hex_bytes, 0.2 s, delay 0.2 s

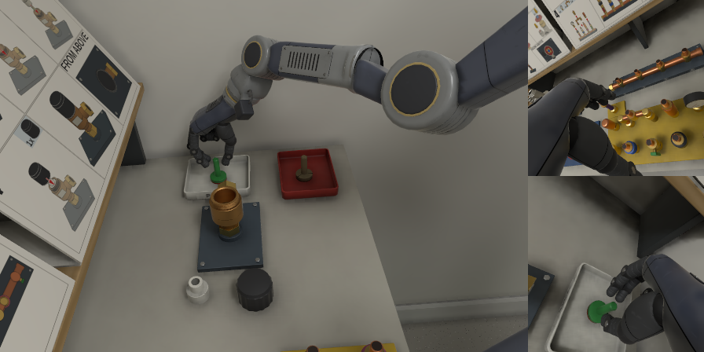R -126 534 683, 0 100 0, -99 0 12, 23, tips 15 28 124, 24 66 125, 7 66 125, -10 40 65, -22 39 60. L 128 328 107, 0 100 0, 94 0 35, 96, tips 15 12 123, 21 -106 124, 4 -106 125, -13 -107 122, -28 -104 102. Base. Camera 591, -4 65 76, 100 6 0

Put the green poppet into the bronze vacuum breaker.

800800800800800800D7F7FF8408008007DF8008007D5800800800800800800800800800800800800800000800800800800800800800800800800800800800800800800800800
